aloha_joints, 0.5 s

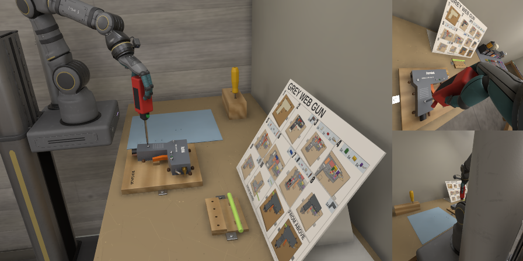R joints 10 -20 -29 127 -28 39 30, 318 -250 224, -1 2 -100, 61 -79 -3, 36, tips 12 17 105, 17 66 105, 3 66 105. Torso joints 579. Base. Camera 399 -1211 535, 7 90 -42, 99 -10 -6
[0.166, -0.357, -0.499, 2.219, -0.483, 0.673, 0.518, 0.44, 0.012, 0.017, 0.105, 0.017, 0.066, 0.105, 0.003, 0.066, 0.105, 0.579, 0.000, 0.000, 0.000]

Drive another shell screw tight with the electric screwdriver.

[0.109, -0.170, -0.448, 2.063, -0.419, 0.673, 0.601, 0.26, 0.014, 0.051, 0.092, 0.017, 0.048, 0.101, 0.004, 0.050, 0.101, 0.579, 0.000, 0.000, 0.000]
